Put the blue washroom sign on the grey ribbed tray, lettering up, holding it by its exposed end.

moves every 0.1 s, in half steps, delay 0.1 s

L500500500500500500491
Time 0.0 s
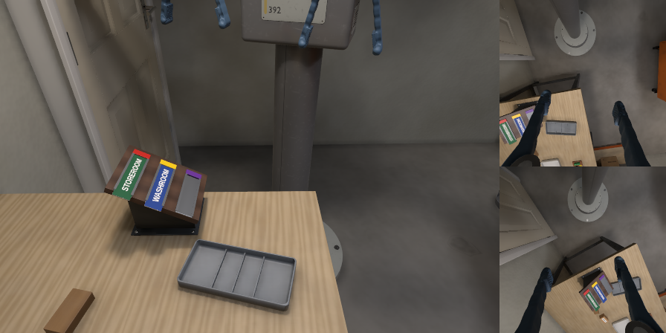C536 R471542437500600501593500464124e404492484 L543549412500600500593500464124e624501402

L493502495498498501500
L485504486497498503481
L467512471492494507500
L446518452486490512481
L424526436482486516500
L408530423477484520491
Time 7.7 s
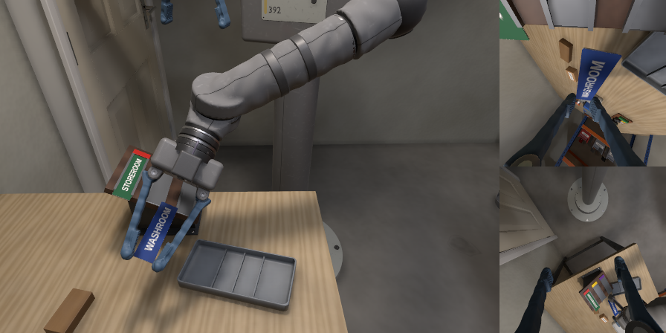C536 R471542437500600500593500464124e404492484 L462593323459559430589544484028e560526398

L524508522488548489500
L522510523488550489500
L521512524488550489500
L521514524488550489500
L521516521488550489500
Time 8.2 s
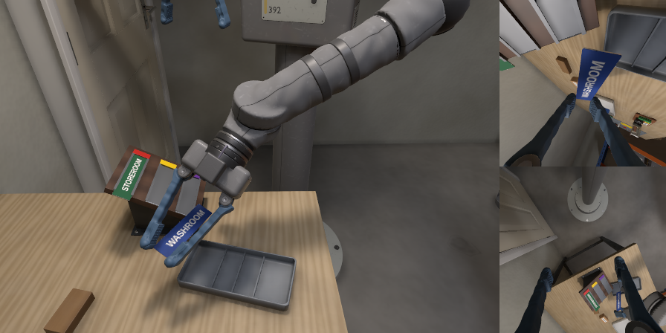C536 R471542437500600500593500464124e404492484 L466595327442557442581534452028e574525394

L521516521489548491500
L520518523489548491500
L520518523488548489500
L520520523488550489500
L521520521490550488500
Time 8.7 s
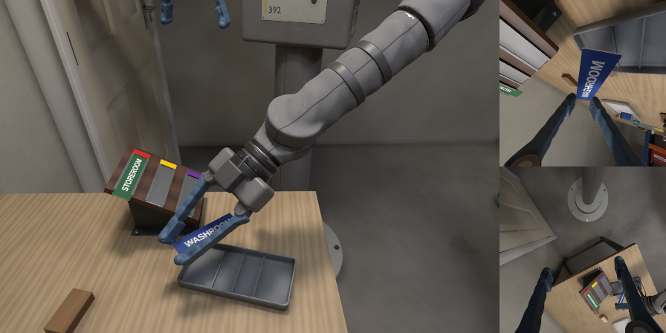C536 R471542437500600500593500464124e404492484 L470599332429557459562523425028e579520394

L521520521490548488500
L520520520488548486500
L518522521487548488500
L518524521487550488500
L517528523488550489500
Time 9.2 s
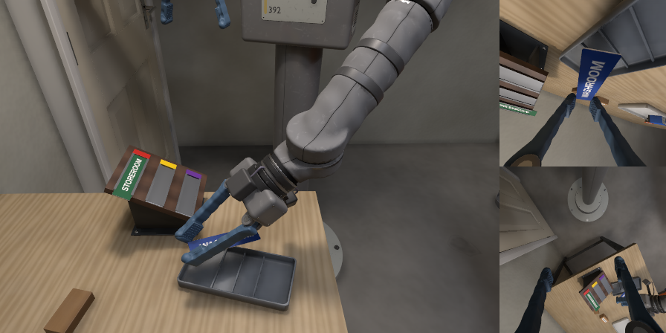C536 R471542437500600500593500464124e404492484 L474603336423561482531511406028e572514395

L518530521490548488500
L517530520490548488500
L516530515488546489500
L510526512489540491500
L508520509492530494500
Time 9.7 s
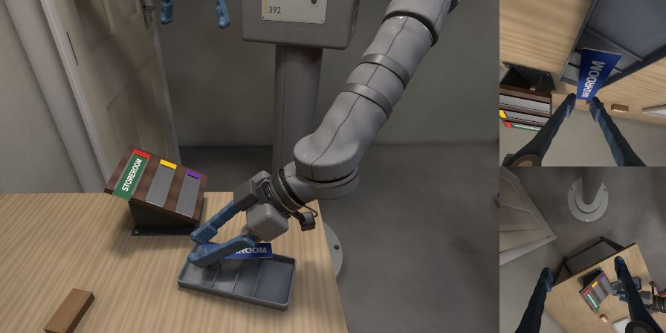C536 R471542437500600500593500464124e404492484 L477609340425566502499502400028e569522395

L504512505496518495500
hold
hold
hold
L500500500
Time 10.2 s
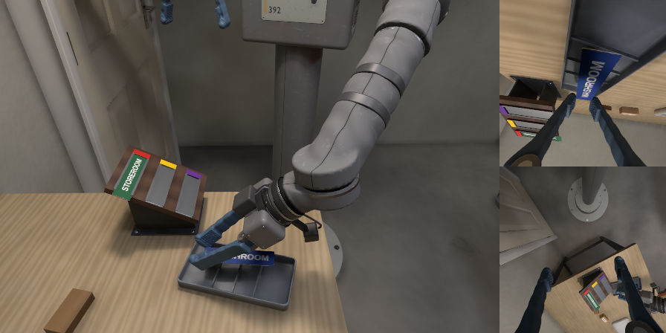C536 R471542437500600500593500464124e404492484 L477610341427568507491500400028e567525396

hold
L500502500
L501508502
L503516500
L504526502
L504532502
L503534503
L500530500
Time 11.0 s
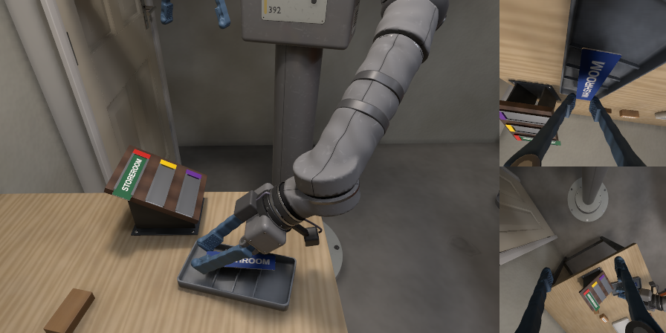C536 R471542437500600500593500464124e404492484 L478614341427568507491500400028e567529396

L500522500
L500516500
hold
hold
hold
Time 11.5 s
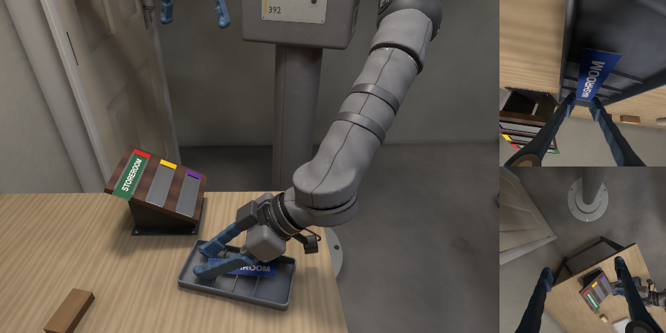C536 R471542437500600500593500464124e404492484 L478618341427568507491500400028e566532397

hold
L500500500500500500516
hold
hold
hold
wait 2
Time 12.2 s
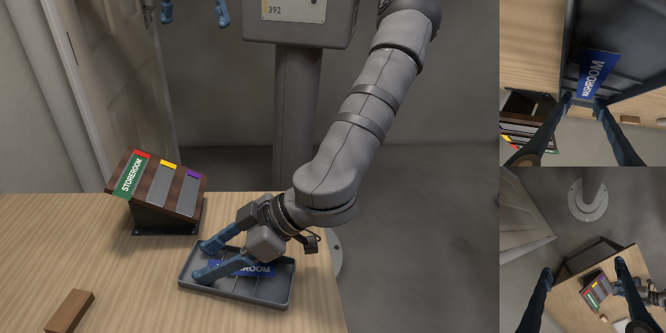C536 R471542437500600500593500464124e404492484 L478618341427568507491500400044e566532397

L500496500
L500488500
L500474500
L500456500
L500434500
L500414500
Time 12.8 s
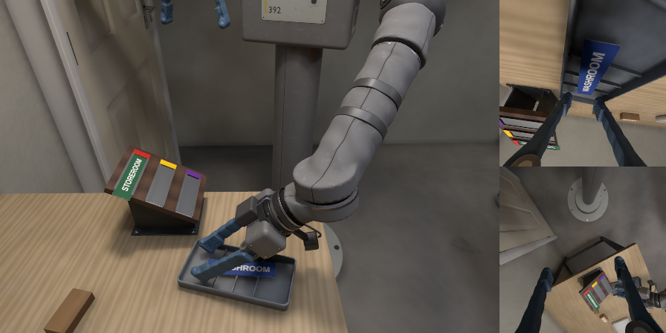C536 R471542437500600500593500464124e404492484 L478614341427568506492500400044e568526396

L500400500
L500396500
L501408502
L501430502500502500500
L501456502
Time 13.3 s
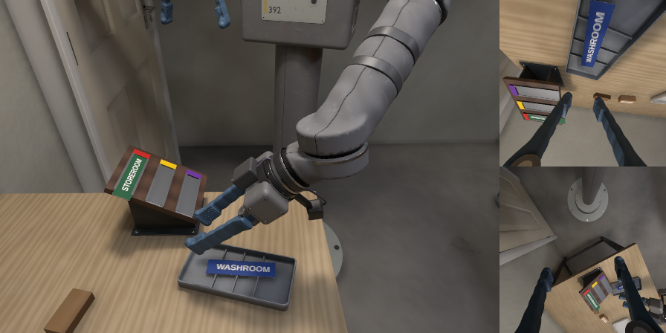C536 R471542437500600500593500464124e404492484 L478595341427568506492500400044e571511396

L500478500
hold
hold
hold
hold
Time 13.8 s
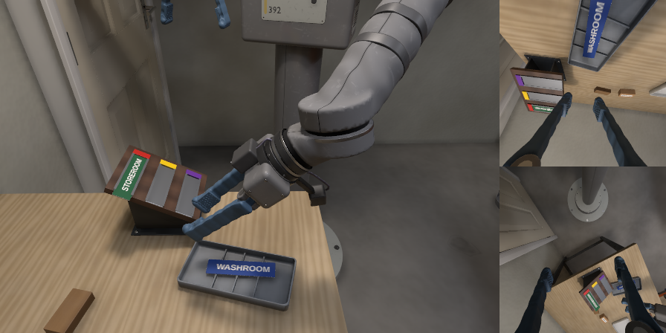C536 R471542437500600500593500464124e404492484 L478591341427568507491500400044e571509396

hold
hold
hold
hold
hold
